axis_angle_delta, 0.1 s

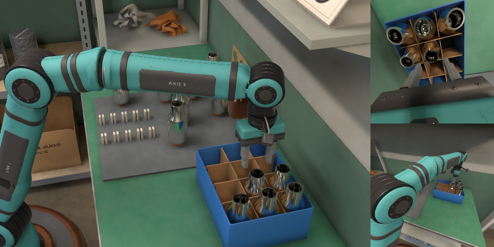R 777 -301 198, 1 0 -100, -100 -1 -1, 54. Base. Camera 389 -1082 937, 20 78 -59, 97 -25 0

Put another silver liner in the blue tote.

position: -1.9 5.3 3.7; rotation: 0.13 0.97 0.21 0.1
